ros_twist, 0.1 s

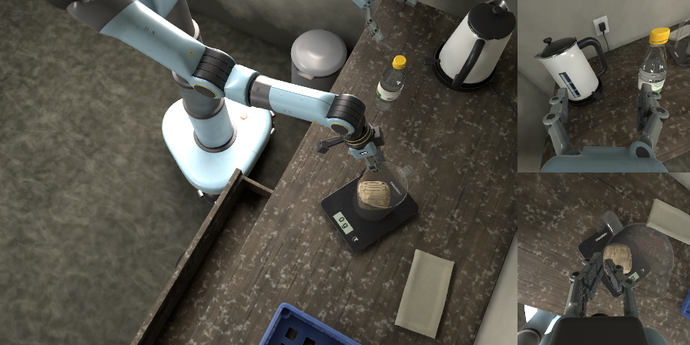R 702 -150 1030, 45 6 -89, 46 -87 18, 4. L 585 248 1055, 93 -21 -29, -29 -91 -28, 104. Camera 706 -618 2099, -22 28 -93, 87 48 -7

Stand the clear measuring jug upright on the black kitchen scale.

right_twist: {linear: {x: -0.002, y: -0.002, z: -0.028}, angular: {x: 0.00, y: 0.00, z: 0.00}}
right_gripper: {position: 0.000}
left_twist: {linear: {x: 0.000, y: 0.000, z: 0.000}, angular: {x: 0.00, y: 0.00, z: 0.00}}
left_gripper: {position: 0.104}
